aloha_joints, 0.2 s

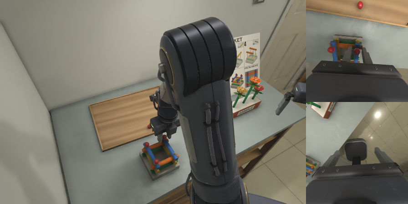R joints -39 30 -16 94 -11 66 30, 441 -58 1049, 0 0 -100, 0 -100 0, 110. L joints 7 12 -27 126 -21 34 27, 298 376 917, 0 0 -100, 69 -72 0, 31. Torso joints 538. Base. Camera -128 320 1557, 67 17 -72, 28 -96 4
[0.127, 0.202, -0.467, 2.193, -0.361, 0.602, 0.469, 0.28, -0.676, 0.529, -0.274, 1.634, -0.198, 1.152, 0.523, 1.00, 0.538, 0.000, 0.000, 0.000]

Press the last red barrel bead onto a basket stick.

[0.116, 0.176, -0.468, 2.192, -0.369, 0.630, 0.476, 0.28, -0.676, 0.529, -0.274, 1.634, -0.198, 1.151, 0.523, 1.00, 0.538, 0.000, 0.000, 0.000]
